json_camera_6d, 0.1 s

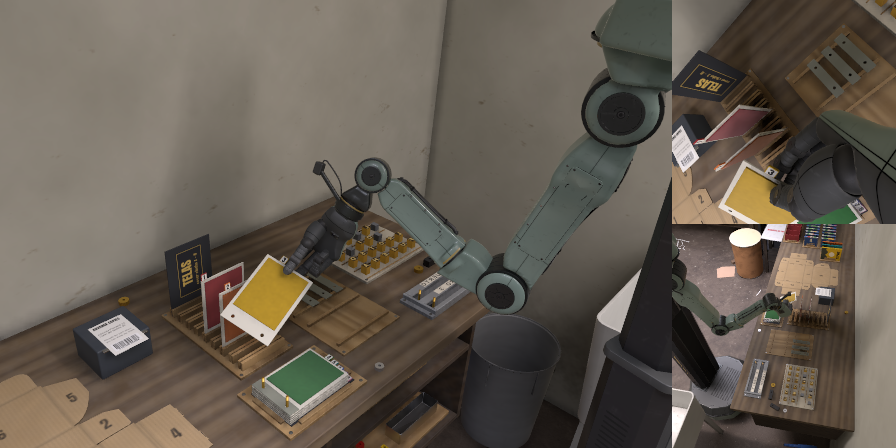R -96 95 1258, -64 65 -41, -9 46 88, 0, tips 19 47 148, 31 65 150, 8 66 149, -13 52 67. Base. Camera 899, 3 -88 -48
{"arm": {"position": [-0.096, 0.095, 1.258], "rotation": [-0.764, -0.599, 0.238, -0.089, 0.463, 0.882], "gripper": 0.000, "thumb": [0.019, 0.047, 0.148], "index": [0.031, 0.065, 0.150], "middle": [0.008, 0.066, 0.149], "ring": [-0.013, 0.052, 0.067]}, "base": [0.000, 0.000, 0.000]}

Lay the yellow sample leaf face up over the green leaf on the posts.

{"arm": {"position": [-0.068, 0.131, 1.261], "rotation": [-0.732, -0.571, 0.372, -0.032, 0.575, 0.818], "gripper": 0.000, "thumb": [0.022, 0.066, 0.141], "index": [0.030, 0.058, 0.147], "middle": [0.007, 0.058, 0.146], "ring": [-0.013, 0.052, 0.067]}, "base": [0.000, 0.000, 0.000]}
